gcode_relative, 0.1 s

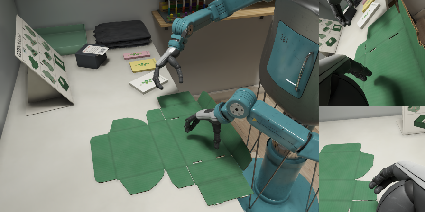R 479 -187 119, -9 70 -71, 93 -20 -32, 65, tips 15 7 124, 21 87 125, 4 87 126. L 430 48 42, 13 7 -99, -50 86 0, 96, tips 15 11 123, 21 -106 124, 4 -106 126. Base. Camera 735 675 722, -19 -76 -62, -97 25 -1

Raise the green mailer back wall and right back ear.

T1 G91 G1 X10.5 Y-5.2 Z-3.9 A4.0 B4.6 C-2.6 S65.6
T2 G91 G1 X-2.3 Y-8.5 Z-5.8 A0.1 B-1.0 C3.6 S96.0
